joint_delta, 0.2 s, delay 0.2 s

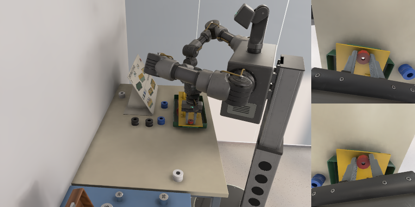R joints 104 44 -125 119 -63 -3 -149, 440 -317 62, 0 0 -100, -77 -64 0, 30. L joints 96 -3 -111 131 -70 -9 148, 305 43 63, 0 0 -100, 96 29 0, 30. Torso joints 769. Base. Camera -10 1181 838, 37 -79 -49, -90 -43 0

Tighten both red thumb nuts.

R492501510496495499772471 L505500490499510496220471 T501 B500500500
